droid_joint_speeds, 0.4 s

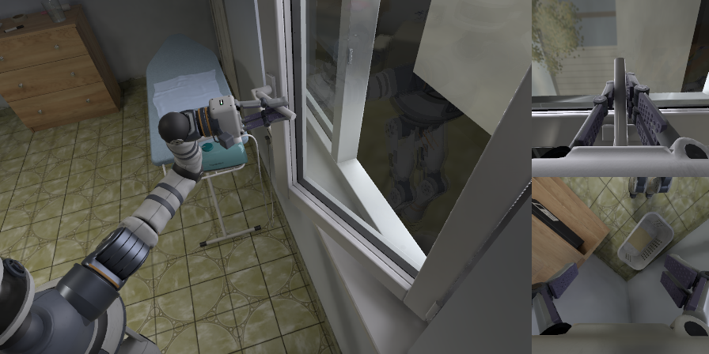R joints 170 38 66 85 -45 -111 45, 344 -221 1127, 0 0 -100, 0 100 0, 120. L joints 149 101 118 120 -130 -86 119, 281 586 1267, 77 63 1, -1 3 -100, 16. Torso joints 401. Camera 576 71 1688, -39 56 -73, 87 48 -9

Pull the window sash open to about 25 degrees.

[0.00, 0.00, 0.00, -0.01, 0.00, 0.00, 0.00, 0.00, 0.00, -0.08, 0.03, 0.17, -0.11, -0.24, 0.15, 1.00, 0.000]
